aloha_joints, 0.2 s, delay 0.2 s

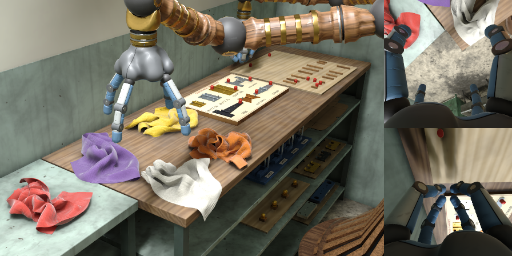R joints 47 77 -87 89 77 -92 -86, 751 -290 81, 0 0 -100, -60 80 0, 21, tips 0 -20 179, 20 -1 179, 0 20 179, -20 0 178. L joints 19 78 61 80 -71 -116 -2, 520 800 259, 0 0 -100, 0 -100 0, 195, tips 0 110 179, 110 0 179, 0 -110 179, -110 0 179. Torso joints 276. Base. Camera -95 1694 746, 43 -79 -43, -87 -49 2
[0.334, 1.358, 1.064, 1.396, -1.240, -2.017, -0.028, 1.00, 0.000, 0.110, 0.179, 0.110, 0.000, 0.179, 0.000, -0.110, 0.179, -0.110, 0.000, 0.179, 0.824, 1.348, -1.517, 1.554, 1.344, -1.610, -1.502, 0.11, 0.000, -0.020, 0.179, 0.020, -0.001, 0.179, 0.000, 0.020, 0.179, -0.020, 0.000, 0.178, 0.276, 0.000, 0.000, 0.000]

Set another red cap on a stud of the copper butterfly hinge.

[0.334, 1.359, 1.063, 1.396, -1.241, -2.017, -0.028, 1.00, 0.000, 0.110, 0.179, 0.110, 0.000, 0.179, 0.000, -0.110, 0.179, -0.110, 0.000, 0.179, 0.936, 1.361, -1.530, 1.500, 1.355, -1.590, -1.663, 0.10, 0.000, -0.020, 0.179, 0.020, -0.001, 0.178, 0.000, 0.020, 0.178, -0.020, 0.000, 0.178, 0.275, 0.000, 0.000, 0.000]
